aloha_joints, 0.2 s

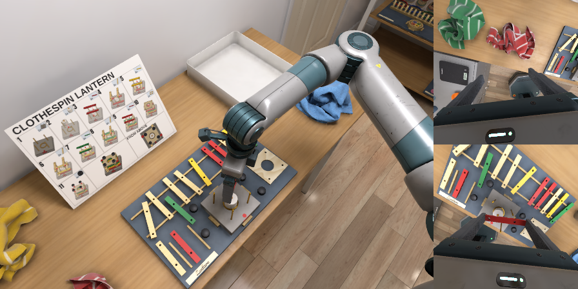R joints 97 55 -96 120 -88 88 61, 524 -289 141, 1 -1 -100, 5 -100 1, 114. L joints 111 35 -97 81 -74 97 -135, 678 244 304, 0 0 -100, 0 -100 0, 128. Torso joints 729. Base. Camera 444 99 898, 18 -52 -83, -93 -37 3
[1.938, 0.612, -1.701, 1.405, -1.290, 1.701, -2.349, 1.00, 1.686, 0.967, -1.669, 2.086, -1.533, 1.538, 1.069, 0.89, 0.729, 0.000, 0.000, 0.000]

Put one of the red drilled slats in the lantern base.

[1.940, 0.612, -1.701, 1.403, -1.289, 1.702, -2.349, 1.00, 1.705, 0.948, -1.686, 2.205, -1.516, 1.527, 1.591, 0.81, 0.727, 0.000, 0.000, 0.000]
